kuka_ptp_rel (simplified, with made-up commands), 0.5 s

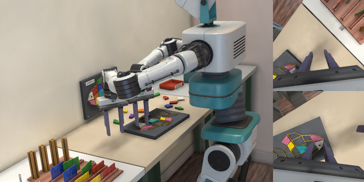R joints 80 -10 -98 78 -98 81 127, 370 129 50, 0 1 -100, 61 79 0, 38. L joints 70 67 -81 114 -101 84 7, 400 315 75, 0 -1 -100, 64 77 0, 51. Torso joints 386. Base. Camera -524 1591 751, 50 -81 -30, -86 -51 -8

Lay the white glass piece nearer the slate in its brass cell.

R: PTP_REL {A1 -0.61, A2 -0.08, A3 -0.52, A4 -0.41, A5 -0.46, A6 -0.56, A7 -0.16}
R: GRIP(32.3)
